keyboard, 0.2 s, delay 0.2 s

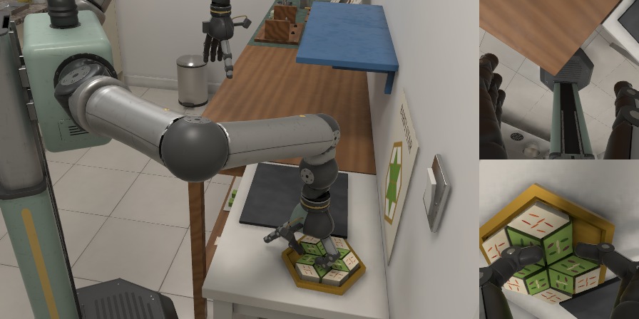R 167 713 757, 1 100 -1, -73 2 69, 33, tips 0 -26 129, 23 102 130, 0 24 131, -23 102 130. L -48 468 1322, 0 100 0, 37 0 -93, 126, tips 0 76 145, 23 -74 147, 0 -74 147, -23 -74 147. Base. Camera 741, 1 52 86, 100 -2 0

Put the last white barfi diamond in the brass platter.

R> r8 w4
